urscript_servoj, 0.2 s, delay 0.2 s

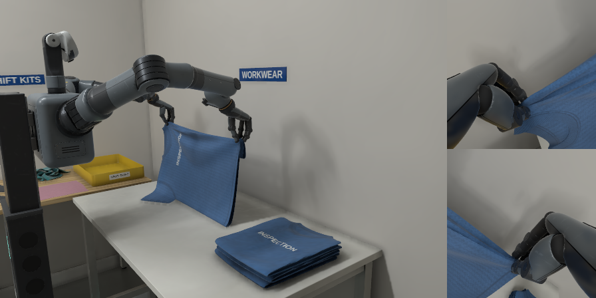R joints 111 84 -115 89 -84 42 -152, 648 -300 1147, 6 -1 -100, 100 -1 6, 4, tips 16 31 124, 24 50 125, 6 52 126, -13 48 121. L joints 84 90 -84 110 73 -50 49, 643 327 1146, 5 -1 -100, -100 -1 -5, 1, tips 19 -41 122, 25 -59 125, 6 -57 125, -13 -51 121. Torso joints 724. Base. Camera -221 -1450 1405, 55 81 -20, 82 -57 -3
servoj([1.9383, 1.4656, -2.0038, 1.5573, -1.4658, 0.7266, -2.6541]) # right
rq_move(245) # right
set_thumb([0.016, 0.031, 0.124]) # right
set_index([0.024, 0.050, 0.125]) # right
set_middle([0.006, 0.052, 0.126]) # right
set_ring([-0.013, 0.048, 0.121]) # right
servoj([1.4595, 1.5786, -1.4637, 1.9222, 1.2732, -0.8692, 0.8576]) # left
rq_move(252) # left
set_thumb([0.019, -0.041, 0.122]) # left
set_index([0.025, -0.059, 0.125]) # left
set_middle([0.006, -0.057, 0.125]) # left
set_ring([-0.013, -0.051, 0.121]) # left
set_torso([0.724])
set_base([0.000, 0.000, 0.0000])

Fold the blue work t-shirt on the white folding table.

servoj([1.9422, 1.4155, -1.9507, 1.4469, -1.4366, 0.7253, -2.7018]) # right
rq_move(255) # right
set_thumb([0.021, 0.065, 0.110]) # right
set_index([0.022, 0.031, 0.116]) # right
set_middle([0.006, 0.040, 0.120]) # right
set_ring([-0.012, 0.048, 0.121]) # right
servoj([1.4937, 1.5151, -1.4212, 1.8104, 1.2770, -0.8716, 0.8178]) # left
rq_move(255) # left
set_thumb([0.021, -0.063, 0.111]) # left
set_index([0.023, -0.041, 0.118]) # left
set_middle([0.006, -0.048, 0.120]) # left
